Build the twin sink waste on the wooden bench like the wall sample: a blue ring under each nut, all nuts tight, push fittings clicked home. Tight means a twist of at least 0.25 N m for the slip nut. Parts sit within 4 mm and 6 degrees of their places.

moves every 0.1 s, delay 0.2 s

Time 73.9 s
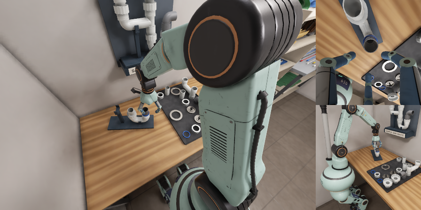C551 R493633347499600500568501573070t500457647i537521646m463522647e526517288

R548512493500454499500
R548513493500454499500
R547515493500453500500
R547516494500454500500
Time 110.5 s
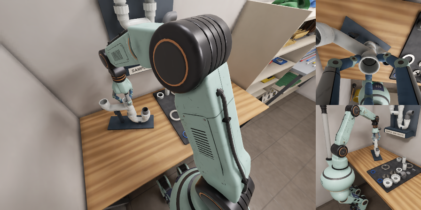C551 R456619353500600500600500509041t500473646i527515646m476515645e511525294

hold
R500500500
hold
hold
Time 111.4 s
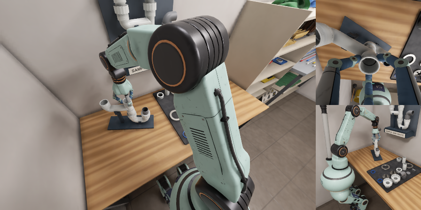C551 R456620353500600500600500506041t500473646i527515646m476515645e511525295

R500500500500501500500i460475469m537479475
R500500500500502500500
hold
hold
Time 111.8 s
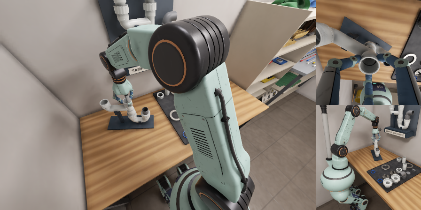C551 R456620353500600500600500505041t500473646i527515646m476515645e511525295

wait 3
R501503500
R501507500
R500509500
R499510500
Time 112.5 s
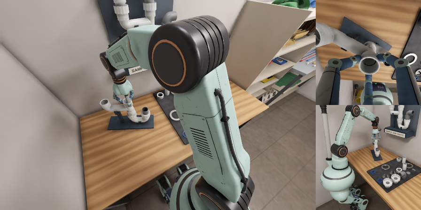C551 R456622353500600500600500504041t500474645i527516646m476515645e510526295

R499513500
R499514501i459475471m538476472
R499514501
R499514501
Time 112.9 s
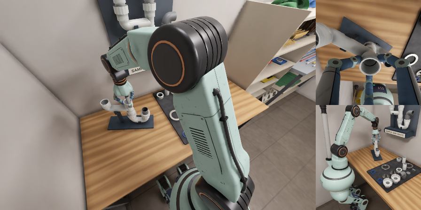C551 R455622353499600500600501504041t500475644i527517645m476517645e510526296

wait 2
R499509501
R499504502
R499500502
R499496501
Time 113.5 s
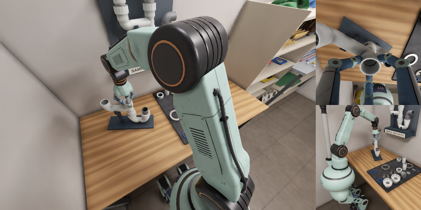C551 R456622353500600500600500505041t500475644i526517646m476517645e510526295

R499496501
hold
hold
R500498500
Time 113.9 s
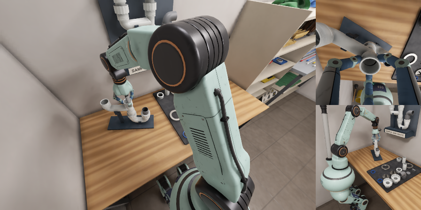C551 R456621353500600500600500505041t500475645i527517646m476516645e510526295

R500497501
hold
hold
R500500500
hold
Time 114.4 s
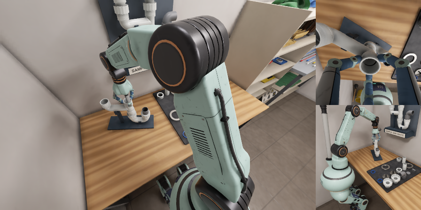C551 R456620353500600500600500505041t500475645i527517646m476516645e511526295

R500499500
R500496500
R500494500
hold
R500498500
hold
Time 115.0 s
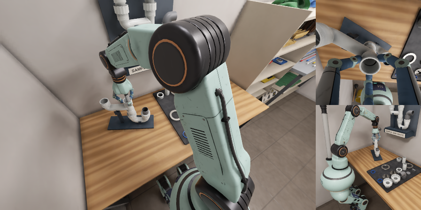C551 R456619353500600500600500505041t500474645i527517646m476516645e511525294

hold
R500500500
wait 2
R500500500500499500500
hold
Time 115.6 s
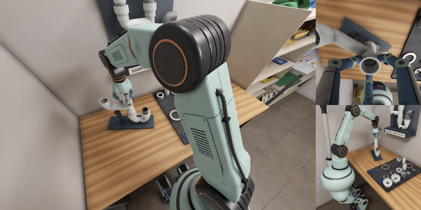C551 R456619353500600500600500504041t500475645i527517646m476516645e511525294

R500503500
R500506500
R500508500
R500509500
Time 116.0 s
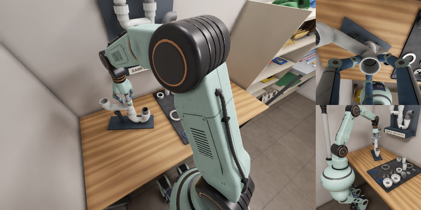C551 R456620353500600500600500505041t500475645i527517646m476516645e511525295

R500509500
R500509500
R500512500500499500500
R500514501
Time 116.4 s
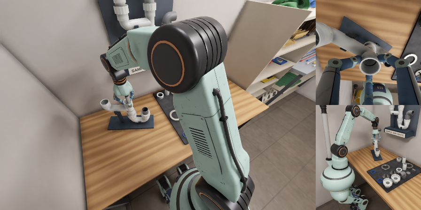C551 R455622353500600500600500505041t500475644i526517646m476516645e510526295

R499514501
hold
hold
R499509501
R499504501
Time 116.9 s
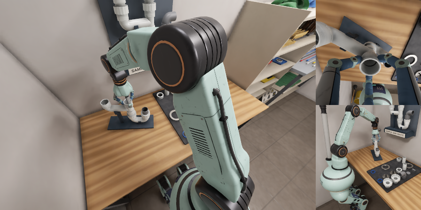C551 R455623353499600501600501506041t500475644i526518645m475516645e510526296

R499500501
R499496501
R499496501
hold
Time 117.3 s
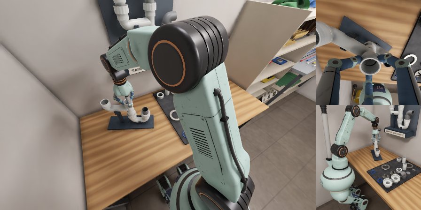C551 R456621352500600500600500506041t500475644i526517646m476516645e511526295

hold
R500498500
R500497500
hold
hold
